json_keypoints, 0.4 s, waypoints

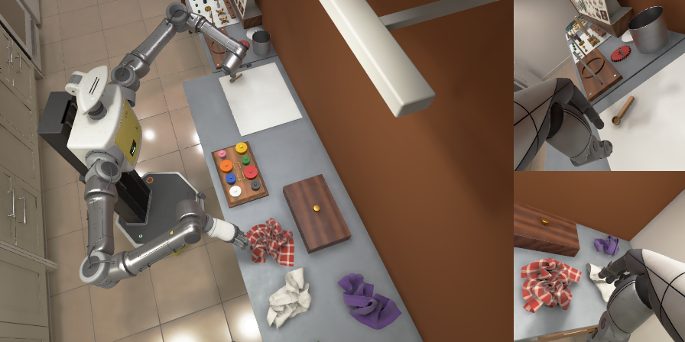R 577 -457 1116, 0 0 -100, 97 -26 0, 104, tips 9 -10 133, 25 112 135, 7 113 135, -11 113 131. L 539 443 971, 0 -1 -100, 32 -95 1, 10, tips 15 -32 134, 16 -70 136, 7 -47 81, -11 -43 71. Base. Camera 723 -833 2366, -3 46 -89, 100 1 -3
{"right": {"points": [576.8, -457.2, 1236.2, 517.0, -441.3, 1116.3, 636.5, -473.3, 1116.2], "thumb": [8.8, -10.0, 133.1], "index": [24.9, 112.2, 134.9], "middle": [6.5, 112.7, 135.3], "ring": [-11.4, 113.1, 131.3]}, "left": {"points": [539.2, 444.0, 1091.0, 544.0, 429.0, 971.0, 534.4, 457.7, 970.9], "thumb": [15.4, -31.8, 134.4], "index": [16.3, -69.6, 135.7], "middle": [6.8, -46.8, 80.6], "ring": [-10.7, -43.2, 71.3]}, "base": [0.0, 0.0, 0.000]}

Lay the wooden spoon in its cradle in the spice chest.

{"right": {"points": [576.7, -456.9, 1236.4, 516.8, -441.0, 1116.5, 636.3, -473.1, 1116.4]}, "left": {"points": [546.1, 515.8, 1081.8, 555.9, 504.7, 961.8, 536.7, 528.2, 961.9], "thumb": [15.2, -31.5, 134.0], "index": [16.1, -69.6, 135.7], "middle": [6.7, -47.0, 80.9], "ring": [-10.7, -43.2, 71.4]}}
